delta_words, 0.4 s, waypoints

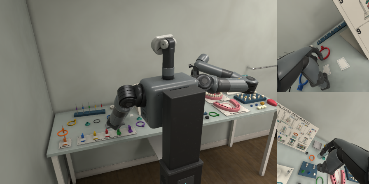R 420 572 1508, -1 100 0, -2 0 100, 17, tips 17 23 124, 26 69 125, 6 44 75, -13 40 67. L -165 876 1559, -1 100 3, 38 3 -93, 27, tips 17 -16 108, 27 -76 109, 6 -44 75, -13 -40 66. Base. Camera 1754, -2 40 92, 100 4 0

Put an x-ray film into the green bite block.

R right 0 close 1t500499500i500499500m500500500r500500500 L left 1 down 31 near 1 tipaway 0 close 1t500500500i500500500m500500500r500500500 B500500500
